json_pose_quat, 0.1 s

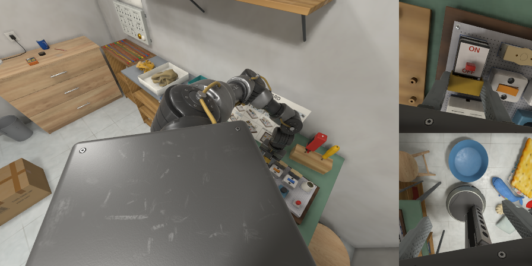R 310 -400 544, 0 0 -100, -64 -76 0, 110. L 490 399 83, 0 0 -100, 56 -83 0, 47. Base. Head 80 52. Camera 64 73 823, 11 60 -79, 98 -17 0
{"right": {"position": [0.310, -0.400, 0.544], "rotation": [0.000, -0.939, 0.343, 0.003], "gripper": 0.110}, "left": {"position": [0.490, 0.399, 0.083], "rotation": [0.001, 0.956, 0.294, 0.001], "gripper": 0.047}, "base": [0.000, 0.000, 0.000], "head": [1.395, 0.911]}

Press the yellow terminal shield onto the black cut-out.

{"left": {"position": [0.490, 0.400, 0.079], "gripper": 0.037}}
